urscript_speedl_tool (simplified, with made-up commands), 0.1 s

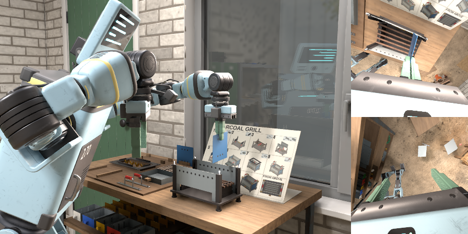R -91 177 882, 1 100 0, -3 0 -100, 110. L 169 225 1328, 0 100 1, 82 0 -57, 1. Base. Camera 482, 0 11 99, 100 0 0

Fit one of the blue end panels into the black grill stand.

right: speedl(in_tool([0.000, 0.000, 0.000, 0.00, 0.00, 0.00]), a=5)
right: rq_move(0)
left: speedl(in_tool([-0.022, 0.128, 0.013, 0.00, 0.01, 0.35]), a=5)
left: rq_move(255)
set_base([0.000, 0.000, 0.00])
